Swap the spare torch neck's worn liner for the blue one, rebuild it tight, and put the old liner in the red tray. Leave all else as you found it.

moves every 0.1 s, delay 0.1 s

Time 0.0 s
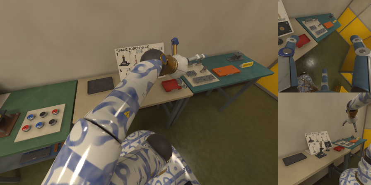C550 R551574349568549555564496424142t500418647i571541647m429541647e475550241

hold
B504503500
B513510500
B524517500
B531522499
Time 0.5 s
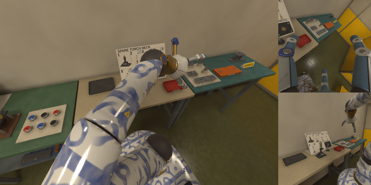C549 R551574349568549555564496424142t500418647i571541647m429541647e475550242

B532523499
B528520500
B519513500
hold
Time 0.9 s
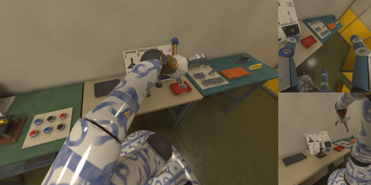C550 R551574349568549555564495424142t500418647i571541647m429541647e476550241

hold
hold
hold
hold
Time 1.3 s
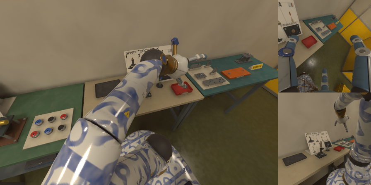C550 R551574349568549555564496424142t500418647i571541647m429541647e475550241

hold
R494505506496499502500t500504500i496498500m504498500
R488510513491497504500t500510500i492495500m508495500
R482515521486495507500t500512500i490494500m510494500
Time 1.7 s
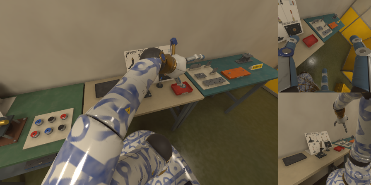C550 R548576352566554553566493425137t500423647i566538647m434538647e478547244

R477520525483494509500t500510500i491495500m509495500
R474522528482493510500t500507500i491495500m509495500e527475534
R473523530481492511500t500505500i491495500m509495500e531476540
R473524530481491512500t500505500i491495500m509495500
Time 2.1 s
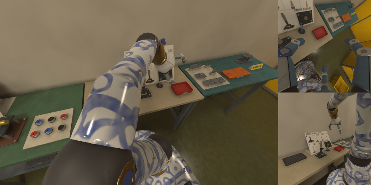C550 R537586363552576540575483436111t500435647i555531647m445531647e490537258

R474524530482490513500t500506500i491495500m509495500
R474524530483489514500t500507500i491495500m509495500
R473525530483489514500t500508500i490494500m510494500
R473525531484489514500t500508500i490494500m510494500
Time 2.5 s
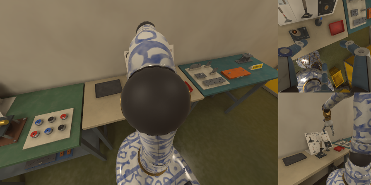C550 R522598377527594521588484455086t500444647i542524647m458524647e511530280

R474526531485489514500t500508500i490494500m510494500
R474525529486489514500t500508500i490494500m510494500
R475523527488490514500t500508500i489494500m511494500
R481518521491492512500t500512499i490494499m510494499
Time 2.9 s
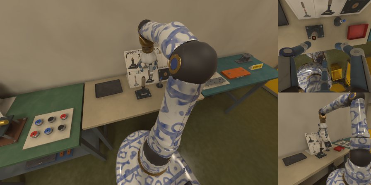C550 R512607387508600505595494470063t500453647i531518647m469518647e531537307

R487513514494494508500t500512499i495497499m505497499
R494507507498497504500t500512500i496498500m504498500
R498502502500499502500t500505500i499500500m501500500
Rt500509498i485492495m515492495
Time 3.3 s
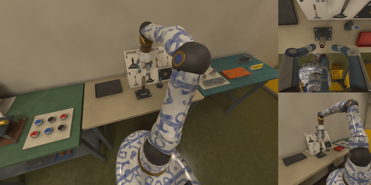C550 R508610391500600500597500475045t500467647i525515647m475515647e535541315

Rt500502500i499499500m501499500
Rt500502500i498499500m502499500
R500502499t500509498i493495497m507495497
R498511498t500503501i503502501m497502501
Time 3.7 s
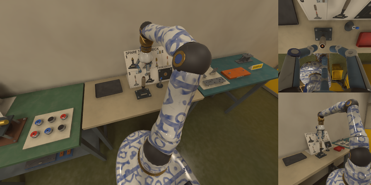C550 R508611391500600500597500475031t500472646i519511645m481511645e535541315

R495522497t500500501e503502503
R495532498500500499500e505504506
R498536499e504505508
R499532499e504505507
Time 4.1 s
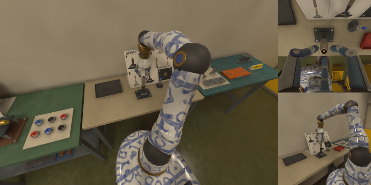C550 R506624390501600500597499475038t500473647i523514646m477514646e536543317

R500525499
R500514500
hold
hold
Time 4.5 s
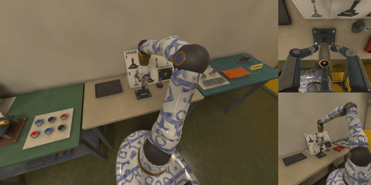C550 R506631390501600500597499475038t500473647i523514646m477514646e537544319

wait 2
R499499501t500503500i498498500m502498500
Rt500505500i496497500m504497500
Rt500505500
R500499500t500505500i496498500m504498500
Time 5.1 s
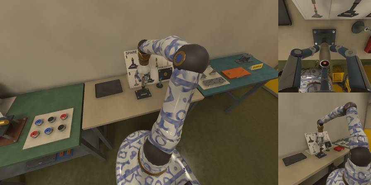C550 R506631390501600500597499475031t500477647i520512647m480512647e537544319

Rt500505500i496498500m504498500
Rt500505500i496498500m504498500
Rt500503498i496498498m504498498
Rt500510495i488493493m513493493
Rt500516492i480488488m520488488
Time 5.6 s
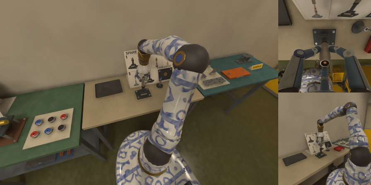C550 R506630390501600500597499475025t500480646i518510646m482510646e537544319

R500498500t500518491i478487486m522487486
R500496500i478488487
R500493500m522488487
R500490500
R500486500
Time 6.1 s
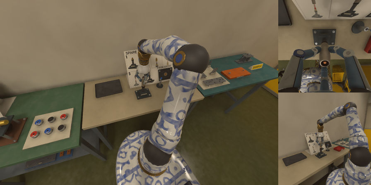C550 R506629390501600500597499475023t500481646i517510646m482510646e537544318

R500477499
R500470499
R500463500500500500500
R497459500e496496494
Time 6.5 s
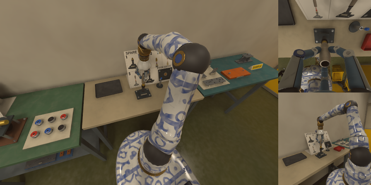C550 R506619390501600500597499475023t500481646i517510646m482510646e534541315

R482473500500497500500e495501503
R465493502499494500500
R454513503499493500500
R449525503500492500500
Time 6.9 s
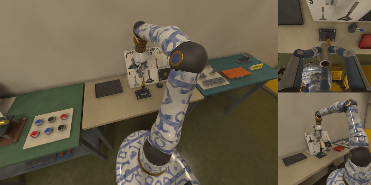C550 R496611391501600500598499481023t500481646i517510646m483510646e530543319

R447530502500492500500
R447531502500492500500e482517527
R448530502500492500500e480520528
R448530503501491501500e476521526
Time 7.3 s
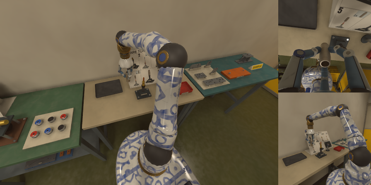C550 R470625391501600499600498495023t500481646i517509646m483510646e522550331

R447531502501491501500e472523524
R447531502500492501500e468525523
R447530502500492501500e465527521
R449530502501492500500e464529517
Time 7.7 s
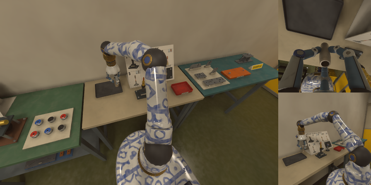C550 R447639393501600499600499507023t500481646i517509646m483510646e507562342

R451529502501492500500
R454527502501492501500
R463521502501494501500
R475514501501496501500
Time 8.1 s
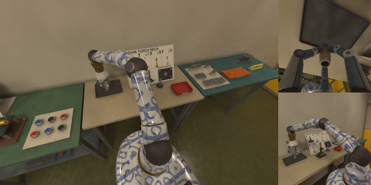C550 R428650393501600499598499518023t500481646i517509646m483510646e491575346

R488507501
R497502500
Ri478490487
hold
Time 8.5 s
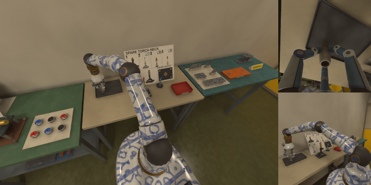C550 R424652393501600499598500520023t500481646i517509646m483510646e489577347

hold
R500499500
hold
R499498501
hold
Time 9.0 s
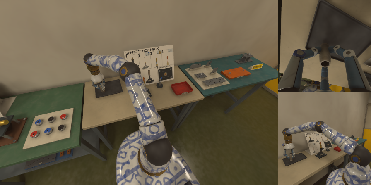C550 R424652394500600499598500520023t500481646i517510646m483510646e489577347

R500499500
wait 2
R500501500
R500503500
R500504500
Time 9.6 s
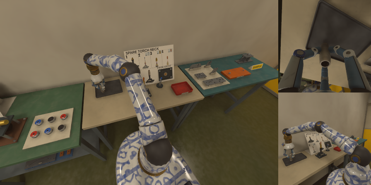C550 R424652394500600499598500520023t500481646i517510646m483510646e488577347

R501505500
R501505499
R501505499
R500504500
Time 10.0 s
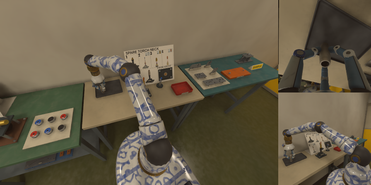C550 R424655394500600499598500520023t500481646i517510646m483510646e489578347

R500503500
R500503500
hold
R500499500
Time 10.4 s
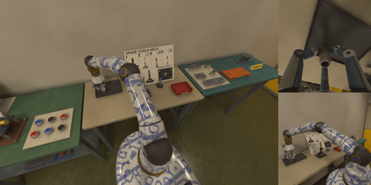C550 R424656394500600500598500520023t500481646i517510646m483510646e488578347

hold
Rt500516492m522487486
R500500500
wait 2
Rt500512494i483492491m517490490
R500500500500499500500t500504499i494497498m506496498
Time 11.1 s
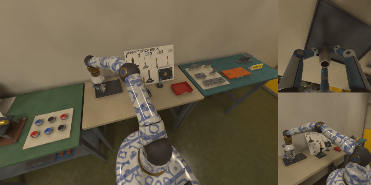C550 R424655394500600499598500520023t500481646i517510646m483510646e488578347

Rt500499500i501500500m499500500
R500498500t500499500i501501500m499500500
R500487500t500498500i501501500m499501500
R500474500500501500500t500498499i501501499m499501499
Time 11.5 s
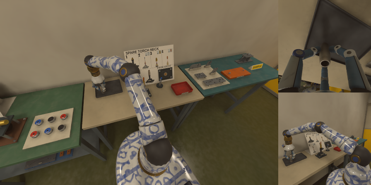C550 R424653394500600499598500521028t500479646i519511646m480511647e489577346

R501461500t500495500i504502500m496503500
R504455500500501500500t500495500i504502500
R521460499500505499500t500496501i504502501
R540469498500510499500e533472493
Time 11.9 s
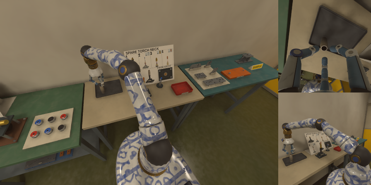C550 R431634393501600500599499515037t500473646i523513646m477514646e491569343

R553477498500513500500t500499500
R558483498499514500500t500499500
R560485497499515500500
R561485497499515500500e540474479
